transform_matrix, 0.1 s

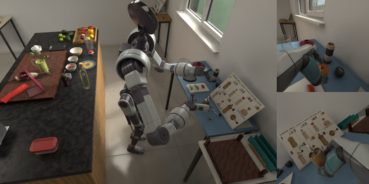R 646 -15 911, 37 80 -48, 91 -42 -1, 28, tips 21 24 153, 22 89 154, 9 55 79. L 715 329 943, 61 -1 -79, -2 -100 0, 31, tips 21 -23 153, 22 -92 154, 9 -56 78. Base. Camera 217 -1126 2036, -12 71 -69, 99 17 0
right matrix: 0.206 0.907 0.367 0.646 0.432 -0.421 0.798 -0.015 0.878 -0.006 -0.479 0.911; gripper: 0.028; thumb: 0.021 0.024 0.153; index: 0.022 0.089 0.154; middle: 0.009 0.055 0.079
left matrix: 0.789 -0.021 0.613 0.715 -0.017 -1.000 -0.013 0.329 0.614 0.000 -0.790 0.943; gripper: 0.031; thumb: 0.021 -0.023 0.153; index: 0.022 -0.092 0.154; middle: 0.009 -0.056 0.078
base: 0.000 0.000 0.000

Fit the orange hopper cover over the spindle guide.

right matrix: 0.206 0.907 0.367 0.646 0.432 -0.421 0.797 -0.015 0.878 -0.005 -0.479 0.911; gripper: 0.013; thumb: 0.023 0.048 0.148; index: 0.026 0.065 0.149; middle: 0.009 0.056 0.079
left matrix: 0.775 -0.194 0.602 0.702 -0.153 -0.981 -0.119 0.282 0.614 0.000 -0.790 0.968; gripper: 0.016; thumb: 0.023 -0.047 0.148; index: 0.025 -0.069 0.149
